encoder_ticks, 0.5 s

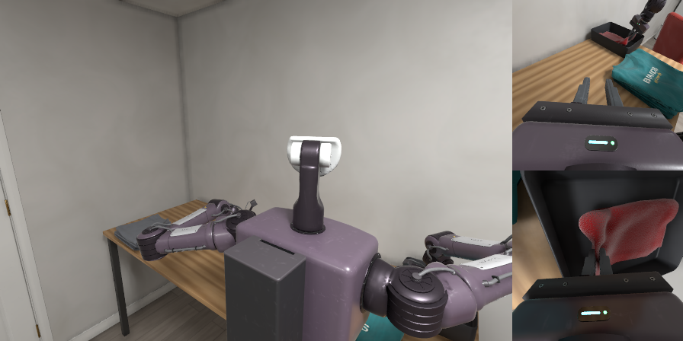R joints 103 41 -122 92 -53 -6 -131, 594 -221 81, 34 1 -94, 94 2 34, 7. L joints 111 128 -108 128 -46 34 -124, 385 336 242, 61 -67 -42, -74 -67 0, 29. Torso joints 713. Base. Camera -453 -280 779, 73 64 -24, 65 -76 0
3225,2511,660,3095,1440,1983,562,7,3307,3503,823,3505,1520,2429,641,29,713,0,0,2048

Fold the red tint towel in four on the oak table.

3196,2479,657,3048,1414,2040,556,4,3307,3503,823,3506,1520,2430,641,29,713,0,0,2048
